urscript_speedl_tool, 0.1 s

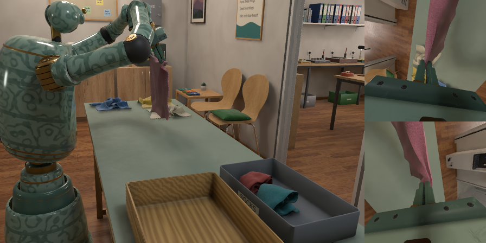R -82 130 1373, 42 90 16, 85 -44 28, 3. L -155 130 1607, 43 89 15, -84 45 -29, 5. Base. Camera 469, 1 28 96, 100 -2 0

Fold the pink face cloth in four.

speedl(in_tool([0.000, 0.000, 0.000, 0.00, 0.00, 0.00]), a=5) # right
rq_move(255) # right
speedl(in_tool([0.000, 0.000, 0.000, 0.00, 0.00, 0.00]), a=5) # left
rq_move(239) # left
set_base([0.000, 0.000, 0.00])
